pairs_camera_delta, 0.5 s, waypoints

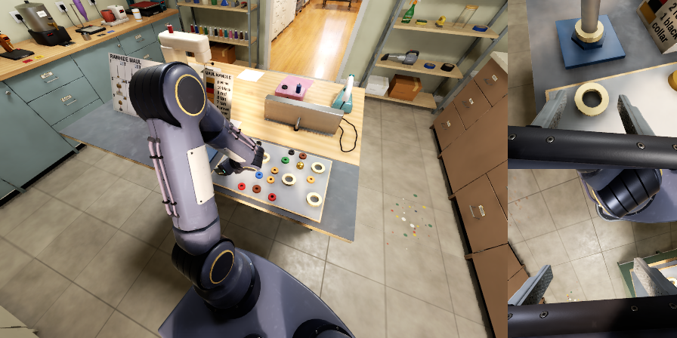R 348 241 195, 0 63 78, -82 -45 36, 110. L -123 -19 765, -53 7 85, 66 -59 47, 69. Camera 653, 0 -62 -78

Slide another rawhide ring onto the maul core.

R: position x=+0 y=+0 z=+0 | L: position x=-12 y=+5 z=+25 rotation rx=-0.5 ry=-0.4 rz=+0.3
